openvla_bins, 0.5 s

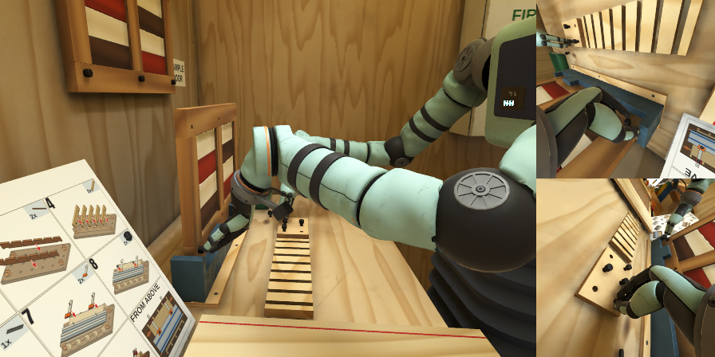R 51 99 934, -11 95 29, -35 24 -91, 6, tips 13 30 104, 18 48 105, 3 49 105. L -96 117 576, -72 69 -10, -15 -29 -95, 10, tips 13 -23 105, 12 -56 105, 5 -36 62. Base. Camera 353, -1 -97 -24

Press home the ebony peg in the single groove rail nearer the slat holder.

128 113 124 130 127 130 0 128 128 128 128 128 128 128 128 128 128 128 128 128 128 128 38 128 128 128 128 128 128 128 128 128 128 128 128
